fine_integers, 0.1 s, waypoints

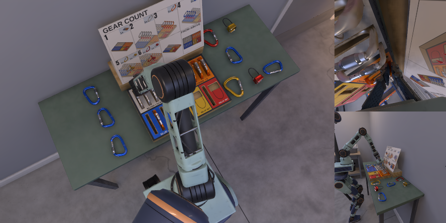R 513 -207 59, 26 -73 -63, 92 -1 39, 8. Base. Camera 30 93 1143, 28 -15 -95, -47 -88 0
51295,-20718,5880,17573,14556,-3698,781,0,0,0

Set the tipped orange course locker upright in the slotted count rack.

51325,-20716,5924,17586,14728,-3625,1821,1,10,0
